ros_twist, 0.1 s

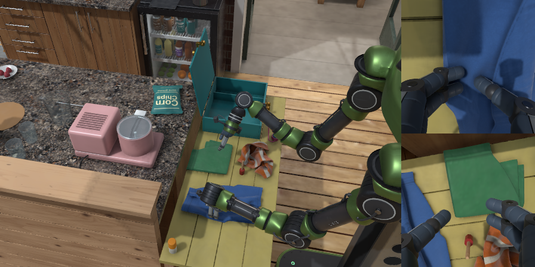R 587 -284 168, 31 0 -95, -8 -100 -2, 45, tips 0 -31 146, 12 31 147, -12 31 147. L 566 -15 19, 0 0 -100, -13 -99 0, 14, tips 0 17 144, 12 -14 145, -12 -14 145. Base. Camera 438 921 1472, 14 -68 -72, -98 -20 -1

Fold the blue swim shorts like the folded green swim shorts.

right_twist: {linear: {x: 0.000, y: 0.000, z: 0.000}, angular: {x: 0.00, y: 0.00, z: 0.00}}
right_gripper: {position: 0.045}
right_thumb: {thumb_x: 0.000, thumb_y: 0.000, thumb_z: 0.000}
right_index: {index_x: 0.000, index_y: 0.000, index_z: 0.000}
right_middle: {middle_x: 0.000, middle_y: 0.000, middle_z: 0.000}
left_twist: {linear: {x: -0.015, y: -0.007, z: 0.042}, angular: {x: -0.17, y: -0.03, z: 0.00}}
left_gripper: {position: 0.016}
left_thumb: {thumb_x: 0.000, thumb_y: 0.000, thumb_z: 0.000}
left_index: {index_x: 0.000, index_y: 0.000, index_z: 0.000}
left_middle: {middle_x: 0.000, middle_y: 0.000, middle_z: 0.000}
cmd_vel: {linear: {x: 0.000, y: 0.000}, angular: {z: 0.00}}
